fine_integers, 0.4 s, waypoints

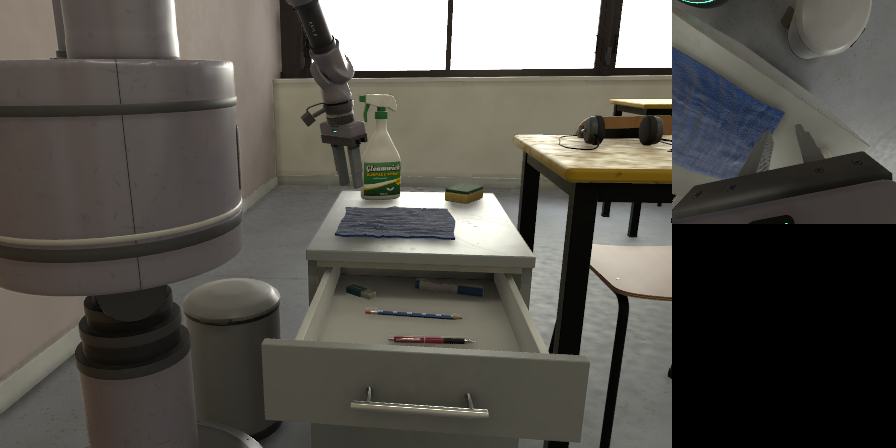R 550 331 183, 20 5 -98, -22 98 0, 39. Camera -68 -812 430, 43 86 -26, 89 -45 -1
54999,33086,18255,-3256,29160,363,3878

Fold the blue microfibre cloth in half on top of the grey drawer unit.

54639,33042,16698,-3247,29151,373,3878
